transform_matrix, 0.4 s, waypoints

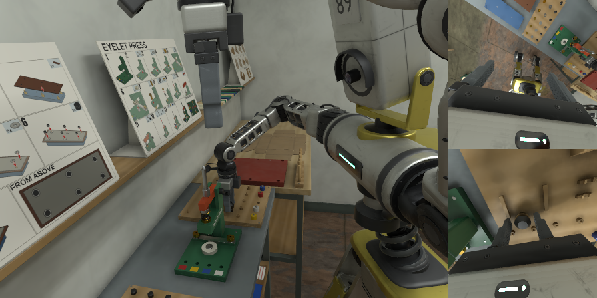R 358 -378 865, -1 0 -100, -31 -95 0, 46. L 376 147 1347, 0 0 -100, 0 -100 0, 110. Base. Camera 369 530 1429, -1 -94 -35, -100 4 -8
right matrix: 0.951 -0.309 -0.005 0.358 -0.309 -0.951 -0.001 -0.378 -0.005 0.003 -1.000 0.865; gripper: 0.046
left matrix: 1.000 0.001 0.001 0.376 0.001 -1.000 0.000 0.147 0.001 0.000 -1.000 1.347; gripper: 0.110
base: 0.000 0.000 0.000

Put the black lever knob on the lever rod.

right matrix: 0.951 -0.310 -0.005 0.358 -0.310 -0.951 -0.001 -0.379 -0.004 0.003 -1.000 0.866; gripper: 0.006
